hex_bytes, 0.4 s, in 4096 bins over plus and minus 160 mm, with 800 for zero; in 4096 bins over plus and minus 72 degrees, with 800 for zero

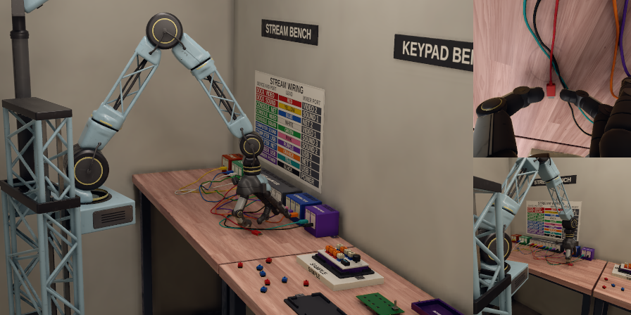R 66 785 2386, 5 100 -3, 79 -2 61, 26, tips 0 -26 158, 30 124 157, 0 24 160, -30 125 157. Base. Camera 818, 0 23 97, 100 -1 0

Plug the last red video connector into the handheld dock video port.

8147E38907B07047E2D2F800800800800800800800800800800800800800800800
